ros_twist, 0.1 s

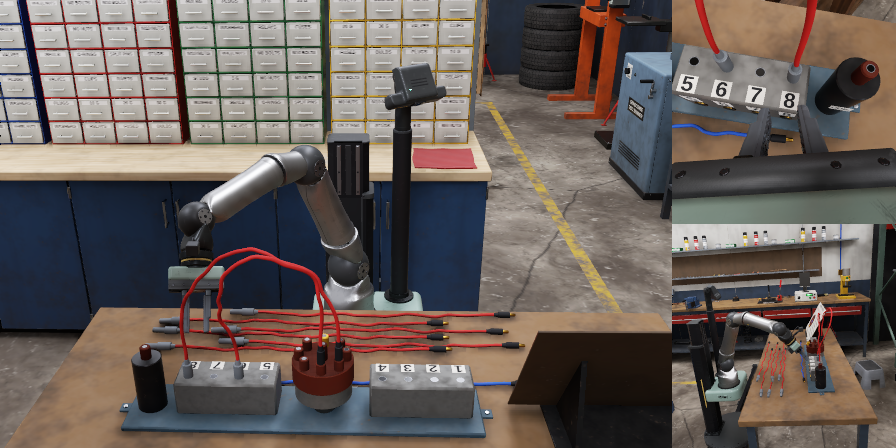R 603 -297 151, 61 5 -79, 21 -97 10, 27. Base. Camera 1818 38 917, -91 -4 -41, -3 100 -2

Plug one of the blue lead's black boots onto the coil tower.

twist: {linear: {x: -0.110, y: 0.019, z: 0.005}, angular: {x: -0.43, y: 0.64, z: 0.91}}
gripper: {position: 0.027}
cmd_vel: {linear: {x: 0.000, y: 0.000}, angular: {z: 0.00}}
